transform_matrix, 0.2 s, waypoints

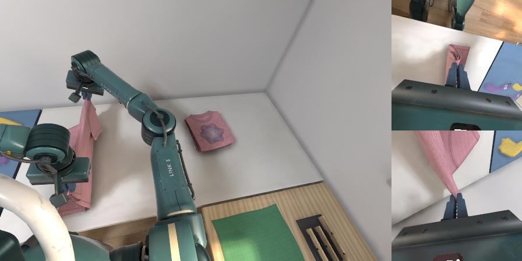R 658 41 933, 33 34 -88, 3 93 37, 4. L 292 40 931, 0 23 -97, 2 97 23, 4. Base. Camera 51 -209 1444, 58 -21 -78, -22 -97 10
right matrix: -0.943 0.032 0.333 0.658 0.150 0.930 0.336 0.041 -0.299 0.367 -0.881 0.933; gripper: 0.004
left matrix: -1.000 0.022 0.001 0.292 0.022 0.973 0.229 0.040 0.004 0.229 -0.973 0.931; gripper: 0.004
base: 0.000 0.000 0.000

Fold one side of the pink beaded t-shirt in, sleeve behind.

right matrix: -0.942 0.033 0.335 0.658 0.149 0.932 0.329 0.026 -0.302 0.360 -0.883 0.921; gripper: 0.000
left matrix: -1.000 0.023 -0.009 0.292 0.020 0.976 0.215 0.026 0.014 0.215 -0.977 0.917; gripper: 0.006
